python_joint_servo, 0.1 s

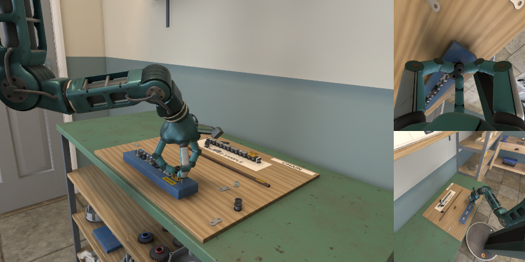R joints 38 -7 108 28 -72 133, 352 -147 62, 0 0 -100, -99 -13 0, 21, tips 0 -20 136, 16 9 136, -16 9 136. Torso joints 809. Base. Camera -4 -648 368, 60 74 -30, 78 -62 3
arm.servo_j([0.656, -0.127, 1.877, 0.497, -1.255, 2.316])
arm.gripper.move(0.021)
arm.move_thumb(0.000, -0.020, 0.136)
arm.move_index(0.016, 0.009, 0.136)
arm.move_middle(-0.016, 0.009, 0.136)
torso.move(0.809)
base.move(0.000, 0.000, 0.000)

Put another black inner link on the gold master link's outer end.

arm.servo_j([0.656, -0.126, 1.857, 0.500, -1.240, 2.306])
arm.gripper.move(0.007)
arm.move_thumb(0.000, -0.017, 0.134)
arm.move_index(0.015, 0.007, 0.135)
arm.move_middle(-0.015, 0.006, 0.136)
